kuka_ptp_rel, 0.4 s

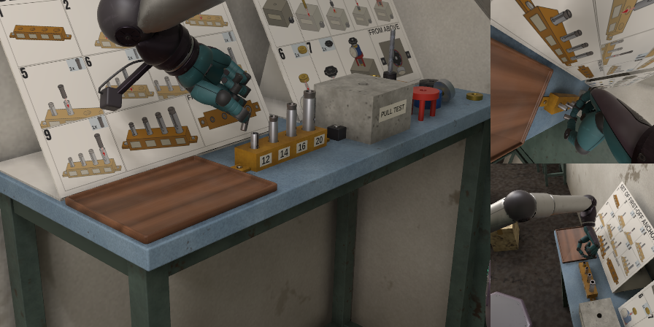R joints 28 62 43 68 101 -101 -125, 542 -205 74, -77 -27 -57, 49 -83 -27, 0, tips 18 35 106, 19 54 108, 7 45 63, -10 43 56, -22 42 51. Torso joints 646. Camera 87 649 364, 45 -82 -34, -88 -48 0

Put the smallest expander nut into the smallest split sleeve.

PTP_REL {A1 -0.37, A2 -0.79, A3 -2.36, A4 4.36, A5 -6.13, A6 3.32, A7 -6.98}
SET_thumb({thumb_x -0.3, thumb_y -1.3, thumb_z 0.9})
SET_index({index_x -0.4, index_y 1.3, index_z 1.6})
